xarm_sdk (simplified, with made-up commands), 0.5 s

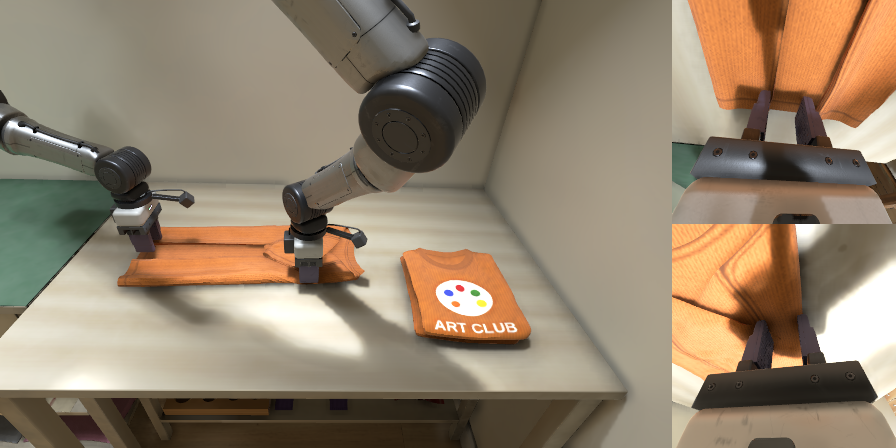R 218 -304 800, 0 1 -100, -85 -53 0, 33. L 106 45 814, 0 0 -100, -85 -52 0, 34. Base. Camera -249 -606 1308, 73 38 -57, 48 -88 3
right.set_servo_cartesian([217.6, -303.9, 799.8, -179.9, 0.4, -57.8])
right.set_gripper_position(298)
left.set_servo_cartesian([105.7, 45.3, 813.7, 180.0, -0.2, -58.3])
left.set_gripper_position(304)
base.move(0.0, 0.0, 0.0)

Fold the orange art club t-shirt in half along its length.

right.set_servo_cartesian([217.0, -296.6, 835.4, -179.9, 0.4, -57.8])
left.set_servo_cartesian([101.3, 42.1, 837.4, 180.0, 0.0, -58.1])
base.move(0.0, 0.1, 0.0)
